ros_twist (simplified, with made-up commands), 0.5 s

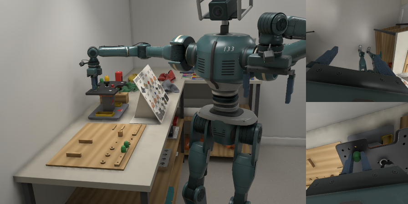R 165 -754 201, 2 -4 -100, -91 -42 0, 22. L 476 326 392, 0 0 -100, 0 -100 0, 110. Base. Camera 1353 554 673, -76 -56 -32, -58 81 -4

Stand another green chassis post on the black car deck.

right_twist: {linear: {x: -0.001, y: -0.001, z: -0.027}, angular: {x: 0.00, y: 0.00, z: 0.00}}
right_gripper: {position: 0.009}
left_twist: {linear: {x: 0.000, y: 0.000, z: 0.000}, angular: {x: 0.00, y: 0.00, z: 0.00}}
left_gripper: {position: 0.110}
cmd_vel: {linear: {x: 0.000, y: 0.000}, angular: {z: 0.000}}
